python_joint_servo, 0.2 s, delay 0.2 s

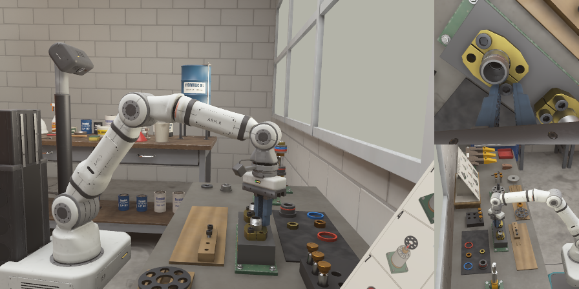R joints 9 31 73 0 76 120, 660 -98 91, 0 0 -100, -78 63 0, 15. Torso joints 277. Base. Camera 679 -957 397, -16 98 -13, 99 17 2
arm.servo_j([0.161, 0.547, 1.274, 0.000, 1.323, 2.089])
arm.gripper.move(0.015)
torso.move(0.277)
base.move(0.000, 0.000, 0.000)

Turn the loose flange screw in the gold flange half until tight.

arm.servo_j([0.167, 0.554, 1.263, 0.002, 1.323, 2.646])
arm.gripper.move(0.030)
